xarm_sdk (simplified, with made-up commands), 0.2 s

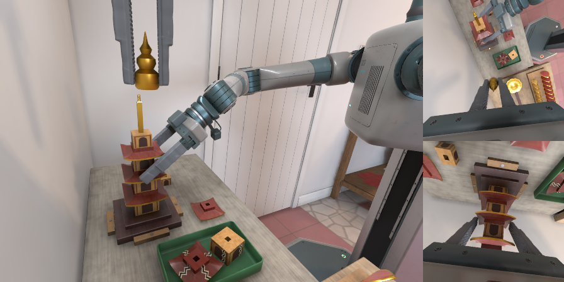R 666 318 146, 58 51 -64, -66 75 0, 91. L 543 487 377, 0 1 -100, -88 -47 0, 26. Base. Camera 403 718 396, 22 -91 -35, -96 -26 6
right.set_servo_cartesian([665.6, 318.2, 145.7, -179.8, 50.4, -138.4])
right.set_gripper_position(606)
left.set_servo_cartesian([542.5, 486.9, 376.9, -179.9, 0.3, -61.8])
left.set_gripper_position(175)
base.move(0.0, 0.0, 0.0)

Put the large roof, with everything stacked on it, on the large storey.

right.set_servo_cartesian([665.1, 317.8, 146.3, -179.8, 50.3, -138.4])
right.set_gripper_position(732)
left.set_servo_cartesian([542.3, 486.9, 377.0, -179.9, 0.3, -61.8])
left.set_gripper_position(3)
base.move(0.0, -0.1, 0.0)
